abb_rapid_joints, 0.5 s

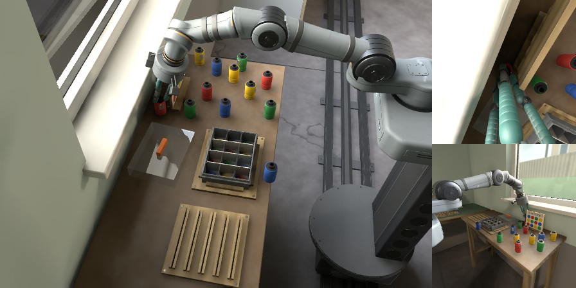R joints -6 2 69 40 -28 62 16, 822 7 85, 32 -14 -94, -40 -92 0, 28. Torso joints 740. Base. Camera 473 953 1046, 11 -63 -77, -98 -18 1
MoveAbsJ [-5.9,2.3,69.1,40.5,-28.1,61.7,16.2], vmax, fine, tool0;
g_MoveTo 28.4;
Set_torso [740.1];
Set_base [0.0,0.0,0.0];

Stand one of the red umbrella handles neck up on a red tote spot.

MoveAbsJ [-5.6,2.1,70.6,38.5,-28.1,62.0,15.5], vmax, fine, tool0;
g_MoveTo 10.4;
Set_base [0.0,0.1,0.0];
